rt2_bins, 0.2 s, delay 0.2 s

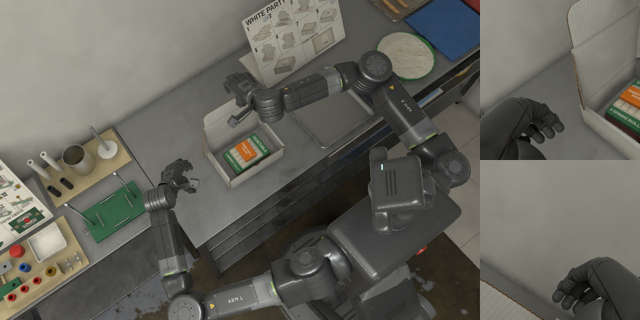R 573 70 1156, 34 -1 -94, 94 -3 34, 32, tips 15 22 124, 21 70 125, 4 70 125, -12 70 121, -28 74 109. L 488 314 1003, -10 -33 -94, -93 38 -4, 64, tips 15 -7 124, 21 -86 125, 4 -86 126, -12 -86 121, -28 -89 109. Base. Camera -43 423 2261, 36 -20 -91, -58 -81 -5

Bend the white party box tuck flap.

0 128 128 127 128 128 128 184 129 130 128 128 126 128 129 126 128 128 126 128 128 126 128 128 128 128 128 128 128 85 128 128 128 128 128 128 128 128 128 128 128 128 128 128 128 128 128 128
